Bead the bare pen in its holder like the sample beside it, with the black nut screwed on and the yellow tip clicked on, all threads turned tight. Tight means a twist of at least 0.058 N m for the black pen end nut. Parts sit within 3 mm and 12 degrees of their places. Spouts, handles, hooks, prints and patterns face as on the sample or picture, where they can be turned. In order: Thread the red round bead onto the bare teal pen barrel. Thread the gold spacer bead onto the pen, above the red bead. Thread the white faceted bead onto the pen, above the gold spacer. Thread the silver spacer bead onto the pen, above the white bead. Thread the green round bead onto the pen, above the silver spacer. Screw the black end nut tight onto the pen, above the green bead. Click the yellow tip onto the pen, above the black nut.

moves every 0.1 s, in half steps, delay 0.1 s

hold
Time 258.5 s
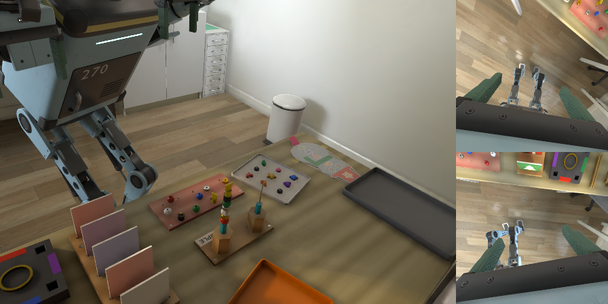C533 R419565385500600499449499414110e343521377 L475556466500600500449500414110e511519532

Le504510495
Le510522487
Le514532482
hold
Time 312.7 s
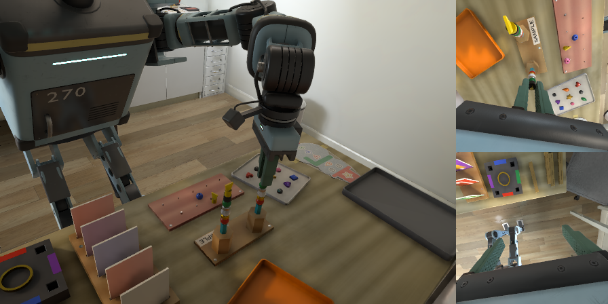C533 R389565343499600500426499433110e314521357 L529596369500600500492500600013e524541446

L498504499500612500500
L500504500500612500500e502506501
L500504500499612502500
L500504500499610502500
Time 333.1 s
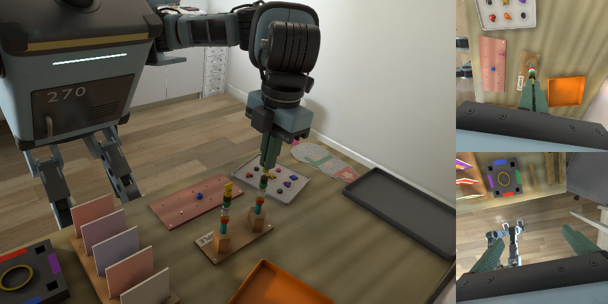C533 R389565343499600500426499433110e314520358 L529588369500600500560500420002e524542446

L500516500
L500518500
L500528500
L502536501
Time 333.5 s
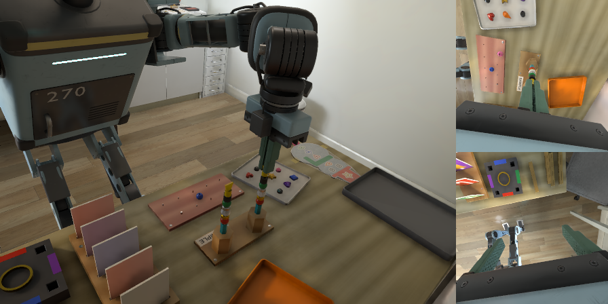C533 R389565343500600499426499433110e314520358 L529590369501600499560499420002e524543446

L502544501
L502538501
hold
hold
L502524501
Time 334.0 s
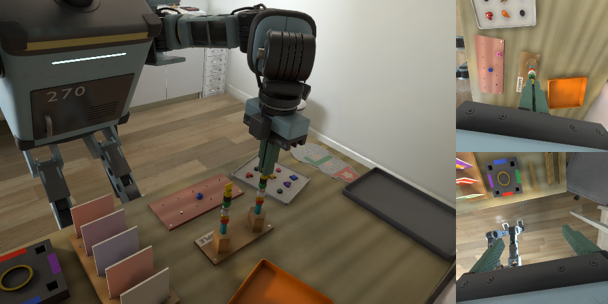C533 R388565343500600499426499433110e314520358 L529591369501600499560498420002e525544446

L502514501
L502504501
L500496500
L500494500
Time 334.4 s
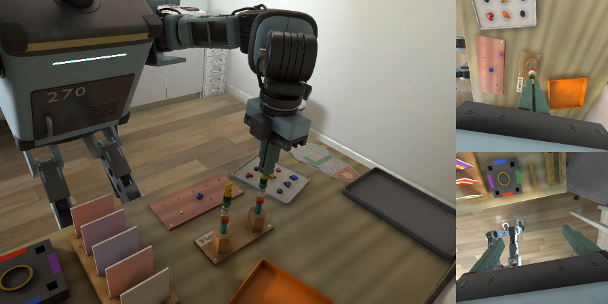C533 R389565342499600500426499433110e314520358 L529591369500600500560500420002e525544446

L500494500
hold
hold
L500504500
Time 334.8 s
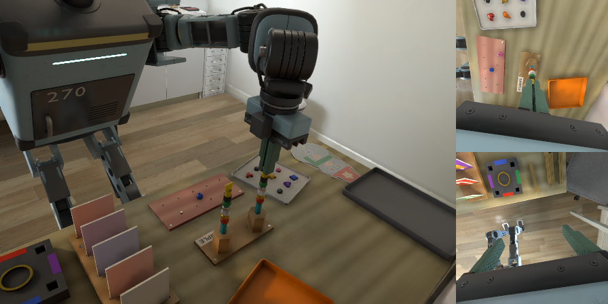C533 R389565343499600500426499433110e314520358 L529591369500600500560500420002e524544446

L500510500500500500520
hold
hold
hold
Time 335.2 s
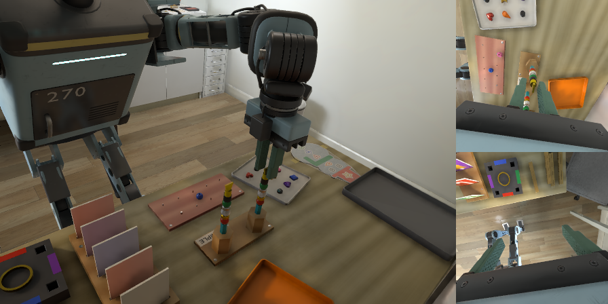C533 R389565343499600500426499433110e314520358 L529592369500600500560500420022e525544446

L500498500
L500478500
L499454502
L493434512
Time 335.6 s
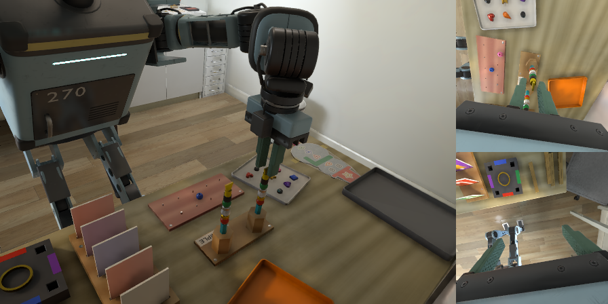C533 R389565343499600500426499433110e314520358 L529589369500600500560500420022e524543446

L486426522
L480438537e508462532
L477462544e515468541
L481480535e514486532
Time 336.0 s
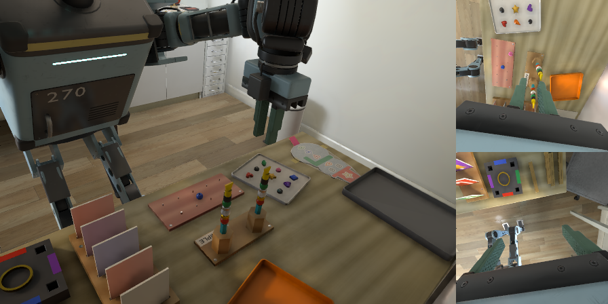C533 R389565343499600500426499433110e314520358 L526575375500600500560500420022e525536450

L488490519e508496517
L495498507
hold
hold
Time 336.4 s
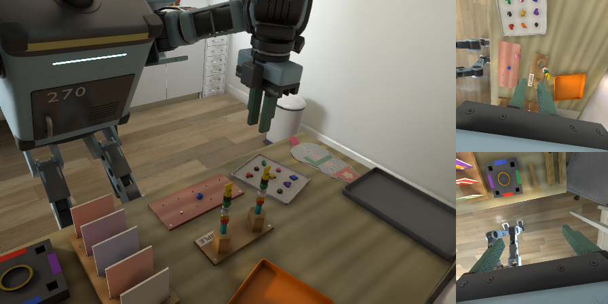C533 R389565342500600500426499433110e314520358 L524573379500600500560500420022e527534454

hold
hold
hold
hold
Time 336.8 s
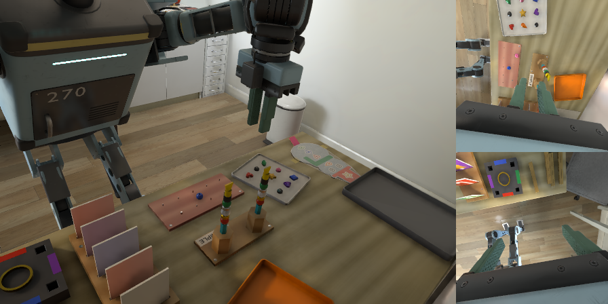C533 R389565343499600500426499433110e314520358 L524573379500600500560500420022e527534454

hold
hold
hold
hold
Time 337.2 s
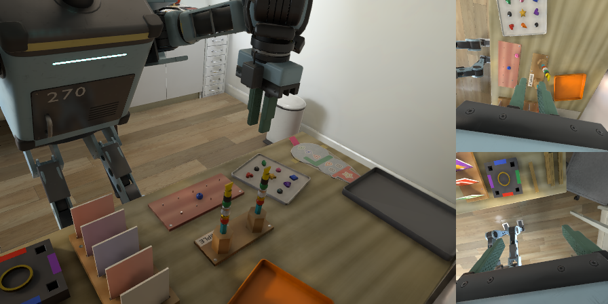C533 R389565343499600500426499433110e314520358 L524573379500600500560500420022e527534454

done
